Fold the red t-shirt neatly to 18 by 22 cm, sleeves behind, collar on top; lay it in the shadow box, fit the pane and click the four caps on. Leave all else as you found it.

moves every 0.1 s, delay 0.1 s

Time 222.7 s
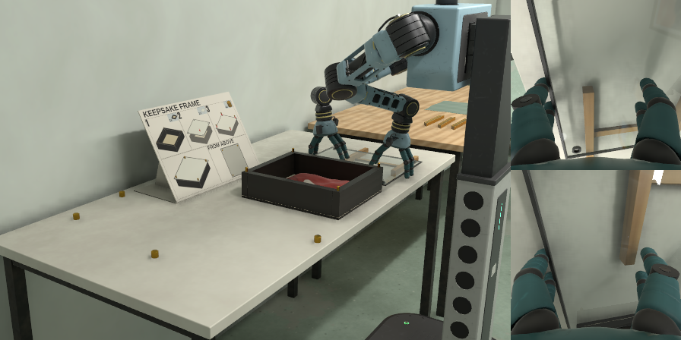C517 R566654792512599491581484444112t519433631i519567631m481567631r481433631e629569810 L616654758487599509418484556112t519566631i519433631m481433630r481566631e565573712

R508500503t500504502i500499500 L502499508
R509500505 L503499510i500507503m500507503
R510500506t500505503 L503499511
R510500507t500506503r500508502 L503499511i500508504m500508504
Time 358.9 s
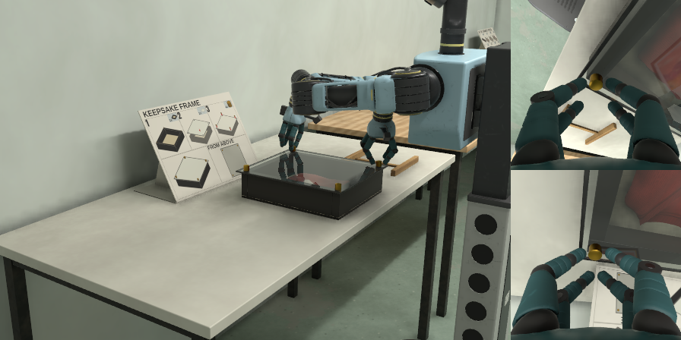C517 R529634760481598509459501409024t519480631i519520631m481510631r481490631e615587766 L596634718500598521400500499023t519520631i519481631m481474631r481526631e537576659

hold
Rt500506500i500494500
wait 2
Rt500504500
Rt500505500i500496500
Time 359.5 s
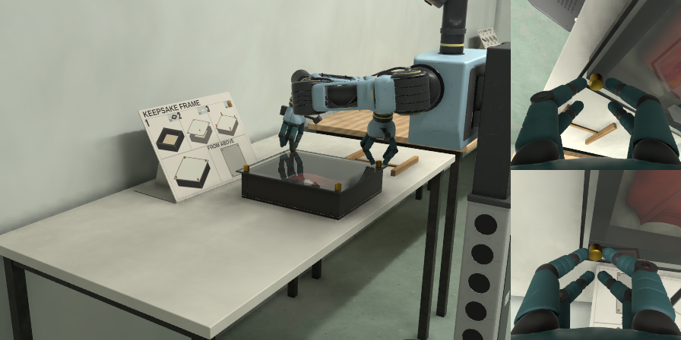C517 R529634760481598509459501409014t519485632i519516632m481510631r481490631e615587766 L597634718500598521400500499023t519520631i519481631m481474631r481526631e537576659

Rt500507499i500495499
Rt500507498i500493498
Rt500508497i500492497
Rt500508496i500490496
Rt500508495i500489495
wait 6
R501498499
hold
R501497499
hold
hold
R501497498
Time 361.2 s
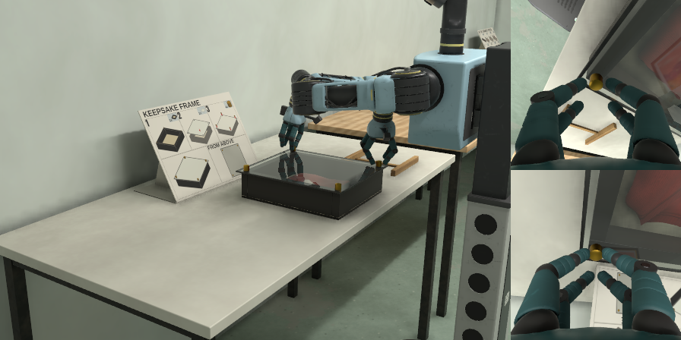C517 R529634760481598509459501409013t519486630i519515631m481510631r481490631e615587766 L596634718500598521400500499023t519520631i519481631m481474631r481526631e537576659

R501496498
R501499499
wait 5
Lt500494500i500505500
hold
